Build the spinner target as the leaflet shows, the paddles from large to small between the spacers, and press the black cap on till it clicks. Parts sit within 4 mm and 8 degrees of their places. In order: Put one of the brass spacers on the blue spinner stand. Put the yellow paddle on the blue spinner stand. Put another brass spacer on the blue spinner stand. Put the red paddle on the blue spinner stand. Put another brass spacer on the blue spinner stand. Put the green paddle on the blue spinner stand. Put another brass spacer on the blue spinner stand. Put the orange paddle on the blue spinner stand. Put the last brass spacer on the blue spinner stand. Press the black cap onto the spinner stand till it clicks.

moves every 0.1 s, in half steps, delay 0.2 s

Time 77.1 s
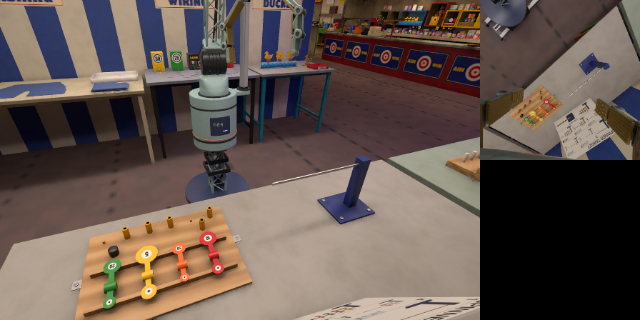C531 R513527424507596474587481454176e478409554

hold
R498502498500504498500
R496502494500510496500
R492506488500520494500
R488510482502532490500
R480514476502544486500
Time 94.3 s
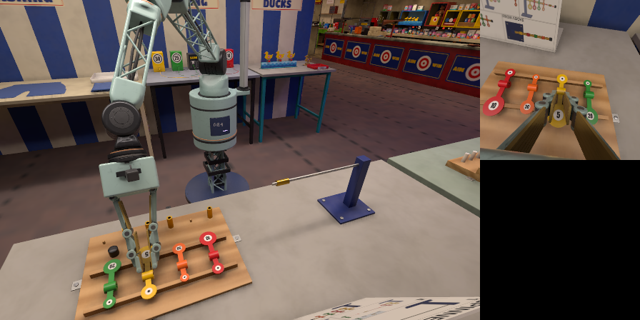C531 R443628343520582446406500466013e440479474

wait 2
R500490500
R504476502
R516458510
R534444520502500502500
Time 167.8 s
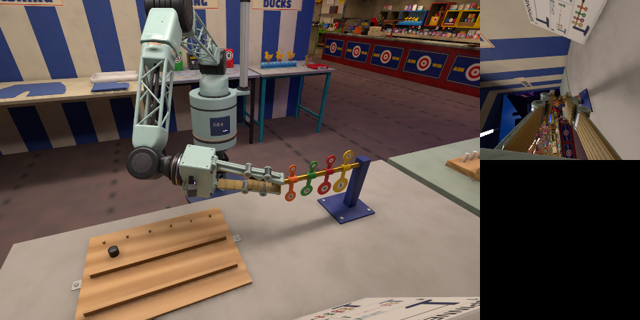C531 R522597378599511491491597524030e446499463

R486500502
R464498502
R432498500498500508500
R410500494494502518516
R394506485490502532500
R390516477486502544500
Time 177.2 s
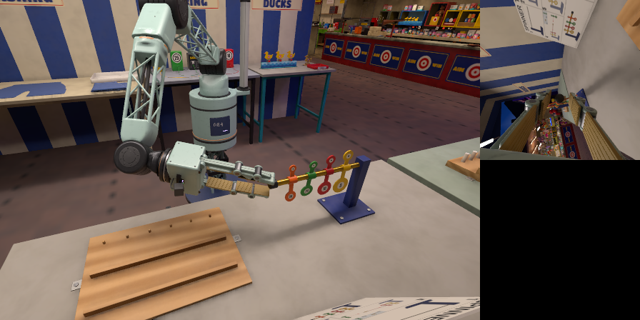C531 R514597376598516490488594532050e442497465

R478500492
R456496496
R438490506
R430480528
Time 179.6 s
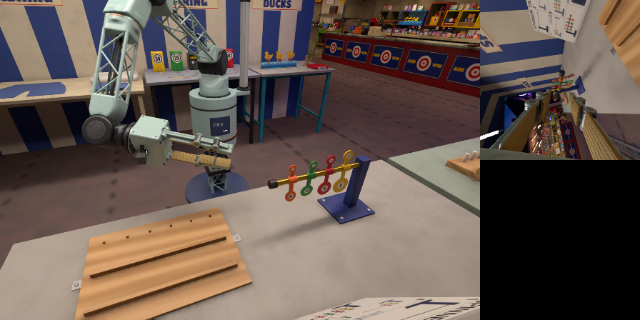C531 R488587396598516490488594532050e424481476

done
